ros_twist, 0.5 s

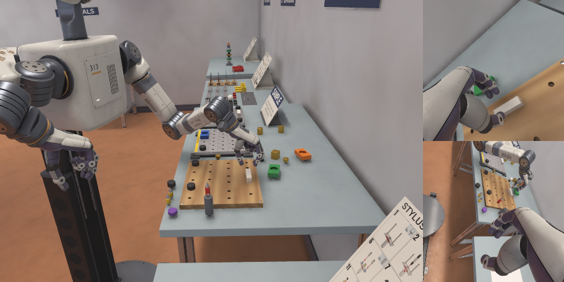R 295 -382 254, 0 0 -100, 26 97 0, 39, tips 15 20 124, 24 74 126, 6 74 125, -10 40 66, -22 39 59. L 568 138 67, -1 0 -100, -96 -27 1, 32, tips 15 -23 124, 23 -71 125, 6 -71 125, -10 -40 66, -21 -39 60. Base. Camera 792 -872 589, -31 87 -39, 95 31 -5

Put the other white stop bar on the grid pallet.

right_twist: {linear: {x: 0.000, y: 0.000, z: 0.000}, angular: {x: 0.00, y: 0.00, z: 0.00}}
right_gripper: {position: 0.040}
right_thumb: {thumb_x: 0.000, thumb_y: 0.000, thumb_z: 0.000}
right_index: {index_x: 0.000, index_y: 0.000, index_z: 0.000}
right_middle: {middle_x: 0.000, middle_y: 0.000, middle_z: 0.000}
right_ring: {ring_x: 0.000, ring_y: 0.000, ring_z: 0.000}
right_little: {little_x: 0.000, little_y: 0.000, little_z: 0.000}
left_twist: {linear: {x: 0.001, y: -0.002, z: -0.008}, angular: {x: 0.00, y: 0.00, z: 0.00}}
left_gripper: {position: 0.033}
left_thumb: {thumb_x: 0.000, thumb_y: 0.000, thumb_z: 0.000}
left_index: {index_x: 0.000, index_y: 0.000, index_z: 0.000}
left_middle: {middle_x: 0.000, middle_y: 0.000, middle_z: 0.000}
left_ring: {ring_x: 0.000, ring_y: 0.000, ring_z: 0.000}
left_little: {little_x: 0.000, little_y: 0.000, little_z: 0.000}
cmd_vel: {linear: {x: 0.000, y: 0.000}, angular: {z: 0.000}}
